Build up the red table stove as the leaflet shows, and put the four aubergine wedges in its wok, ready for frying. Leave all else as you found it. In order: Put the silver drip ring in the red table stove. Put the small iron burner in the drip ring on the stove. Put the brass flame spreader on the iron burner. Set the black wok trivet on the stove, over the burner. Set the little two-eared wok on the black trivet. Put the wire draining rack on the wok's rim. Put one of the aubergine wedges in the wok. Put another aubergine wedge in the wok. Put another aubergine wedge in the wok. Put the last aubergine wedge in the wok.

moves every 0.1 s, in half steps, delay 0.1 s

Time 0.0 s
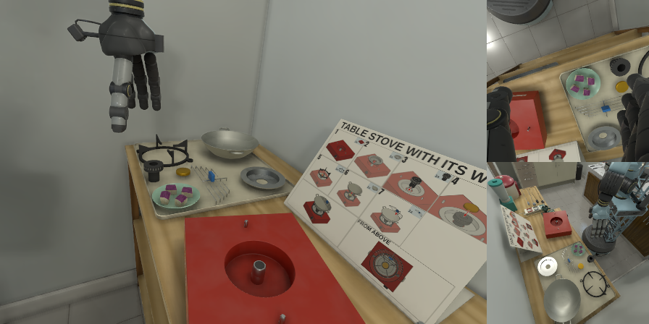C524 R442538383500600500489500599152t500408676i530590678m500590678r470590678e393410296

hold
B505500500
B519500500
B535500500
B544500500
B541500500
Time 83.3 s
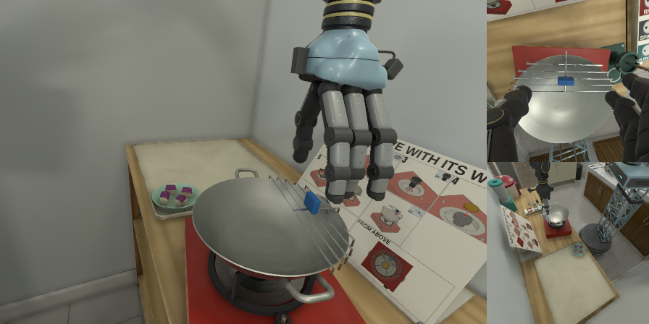C524 R531536336504600491523491403124t500426681i530596675m500574682r470598674e470383289

Rt500490496i500513490r500512490
Rt500495498
R498500502t500498499m500499500
R489504511500498500500t500504500m500495500
R477508525500496502500t500508500m500492500
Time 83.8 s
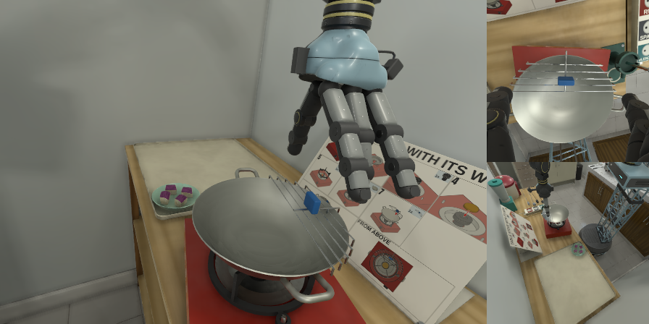C524 R531536336504600491523491403152t500408676i530624657m500590678r470624657e470383289

R458512547499494506500t500510500m500490500
R441516565499492508500t500510499m500490499
R429522579499490510500t500509499m500490499e498516544
R422524587499490510500t500507500m500490500e500522548
R420524588498488512500t500506500m500490500e499524550
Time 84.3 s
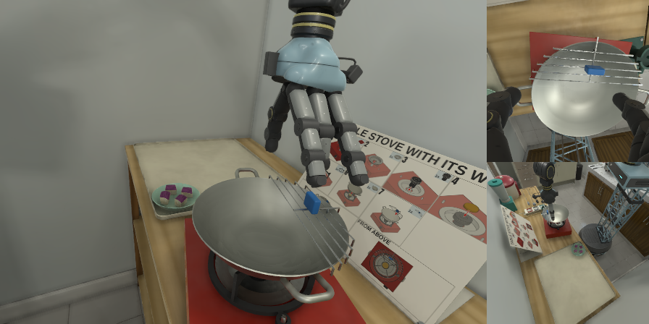C524 R520540348500600491528491405130t500422676i530625657m500575678r470624657e469385297

R420524590498488512500t500506500m500489500e499526554
R418526590498488512500t500507500m500488500e499530556
R420526590499490510500t500508500m500488500e497532556
R420526590499490510500t500508500m500488500e496536558
R420524590498488512500t500508500m500489500
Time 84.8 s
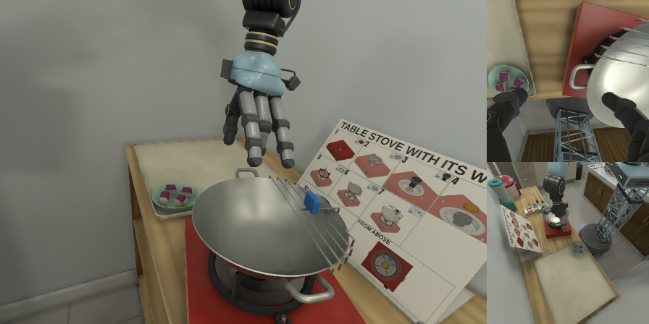C524 R499546371491599489538493408104t500431676i530625657m500558678r470624657e468391311

R418524590500488512500t500509500m500489500
R420526590500488512500t500509499m500489500
R422534587499490510500t500510500m500488500e494554562
R425548581499490510500t500510500m500488500
R439572569499492508500t500509500m500488500
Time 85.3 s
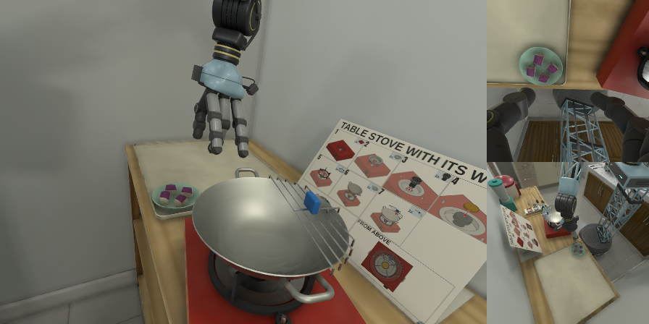C524 R479553393483598486548496412075t500443676i530625657m500541678r470624657e466402327

R453592552501494506500t500510500m500489500
R470600532501496504500t500511500m500495500
R486594514t500512500m500496500e508576529
R497572504t500512500e510558513
R500548500t500512500
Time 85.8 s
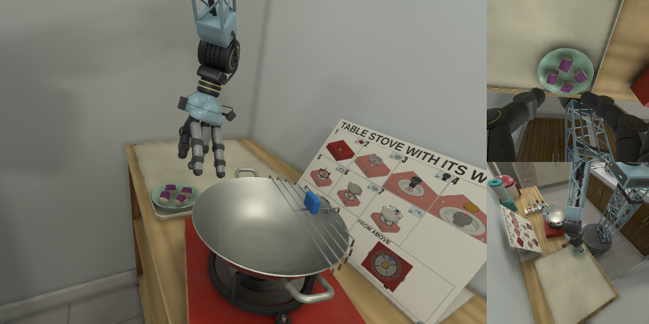C524 R469574405479596484552498415048t500457676i530625657m500528678r470624657e466422340

R500522500t500502499m500496499
Rt500509497i500497502m500484495r500496504
Rt500503500i500500499m500501500r500501500
Rt500504500i500501499
Rt500502501
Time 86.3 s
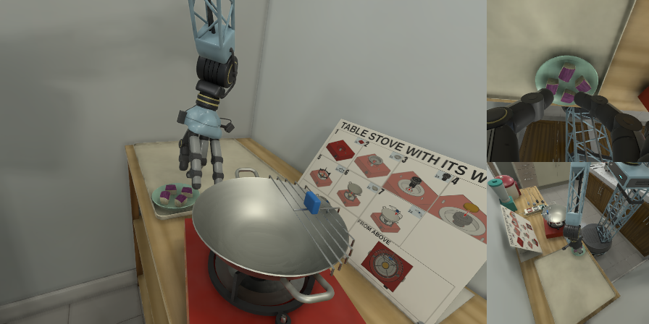C524 R468581405479597485552498415026t500469675i530622659m500518676r470623658e467427341

R502506500498500502500
R502516500495500507500m500501500
R502534500494500511500
R502550500494500511500
R500556500497500508500
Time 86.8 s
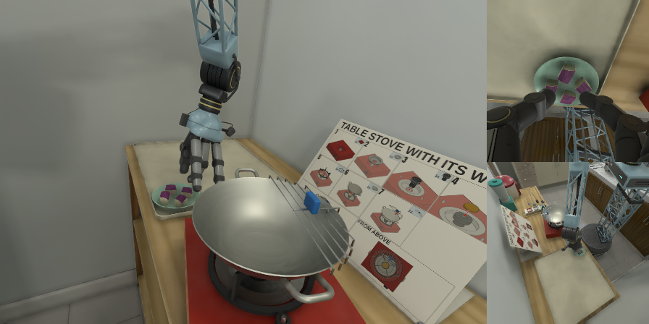C524 R469584406475595483552498415033t500470676i530625657m500527678r470623658e468432341

R500550502497500504500
R500538500
R500528498
R500518498e504516497
hold
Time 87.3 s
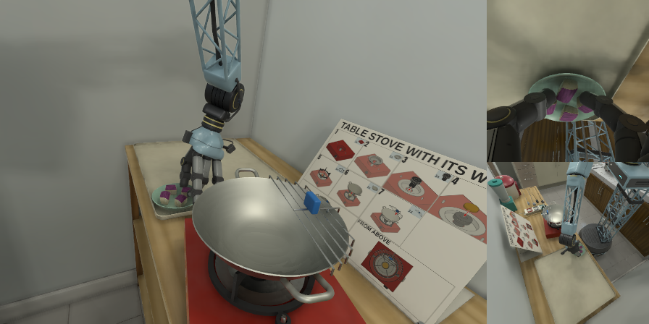C524 R469595406472594480552498415033t500470676i530625657m500527678r470623658e469444344

R500502500
hold
hold
Rt500501500m500499500
Rt500505500m500496500
Rt500508500m500492500
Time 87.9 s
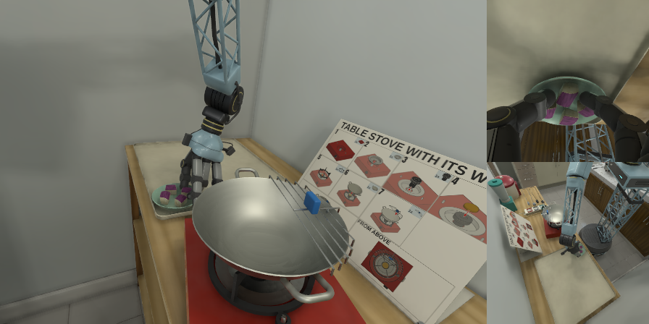C524 R469596406472594481552498415033t500471676i530625657m500527678r470623658e469446343

Rt500511500m500490500
Rt500502499i500498501m500497499r500501499
Rt500502498i500493506m500494497r500497503
R500498500t500502498i500493506r500493506
R500484500t500505499i500492506m500492498r500492507
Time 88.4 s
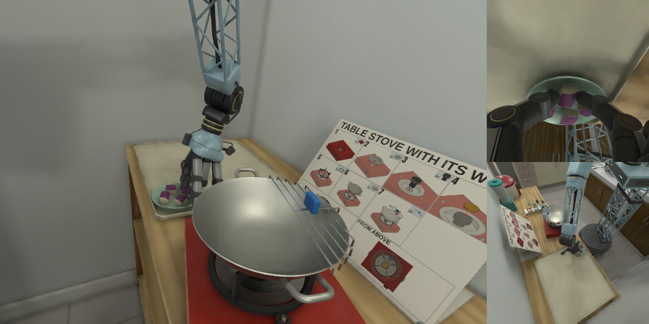C524 R469596406472594481552498415022t500476676i530622659m500522678r470622659e469446343

R500464500t500506499i500492506r500492506
R500436500i500492506
R500412498500498500500i500492505r500496503
R503392494500494500500i500492505r500495503e499414476
R506384489500486498500i500492505r500495503e498408469
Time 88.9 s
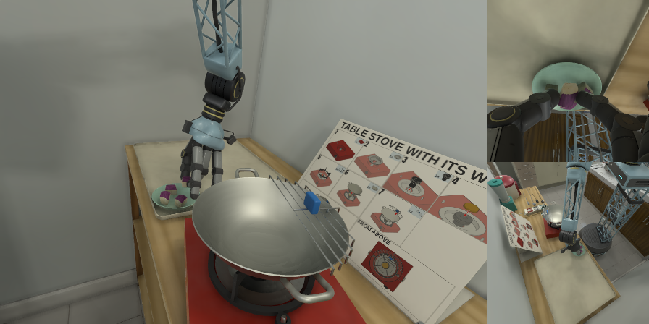C524 R469585406472594481553498415021t500477675i530610668m500521678r470612667e469436342

R514392474503470496500i500493504r500497502
R521406462503456492500t500504499r500496502
R524436453503446490500
R525460451503442490500
R525478447501440490500i500499501r500496502e493452477
